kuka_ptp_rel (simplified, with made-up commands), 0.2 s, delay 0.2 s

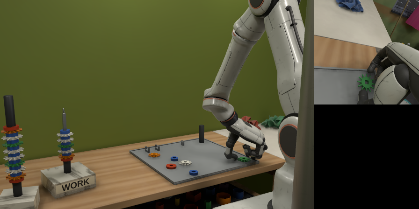R joints 7 20 124 -69 60 134, 506 -206 11, 19 -8 -98, -39 -92 0, 31, tips 22 30 157, 23 103 159, 9 62 105, -14 57 94, -31 55 85. Torso joints 460. Base. Camera -384 588 448, 89 -42 -19, -43 -90 -1

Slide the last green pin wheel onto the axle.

PTP_REL {A1 -0.09, A2 0.45, A3 0.34, A4 -0.56, A5 -0.88, A6 0.78}
GRIP(23.5)
SET_thumb({thumb_x 1.1, thumb_y 4.0, thumb_z -1.4})
SET_index({index_x 1.0, index_y -3.6, index_z -1.5})
